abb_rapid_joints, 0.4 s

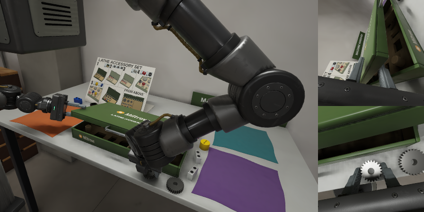R joints 0 60 -97 119 50 -54 61, 175 -357 26, 37 -6 -93, -16 -99 0, 47. L joints -11 15 -21 94 -47 5 -80, 336 13 110, 35 -92 -17, -25 9 -96, 33. Torso joints 945. Base. Camera -266 -445 491, 89 16 -42, 22 -97 10
T_ROB_R: MoveAbsJ [0.5,60.0,-96.7,119.1,49.7,-53.8,60.7], vmax, fine, tool0;
T_ROB_R: g_MoveTo 46.7;
T_ROB_L: MoveAbsJ [-10.7,15.5,-20.8,93.9,-46.8,5.5,-79.5], vmax, fine, tool0;
T_ROB_L: g_MoveTo 32.9;
Set_torso [945.5];
Set_base [0.0,0.0,0.0];

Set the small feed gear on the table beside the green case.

T_ROB_R: MoveAbsJ [0.7,59.5,-96.5,117.2,47.6,-53.1,63.0], vmax, fine, tool0;
T_ROB_R: g_MoveTo 40.2;
T_ROB_L: MoveAbsJ [-10.7,15.4,-20.8,94.0,-46.8,5.4,-79.4], vmax, fine, tool0;
T_ROB_L: g_MoveTo 32.8;
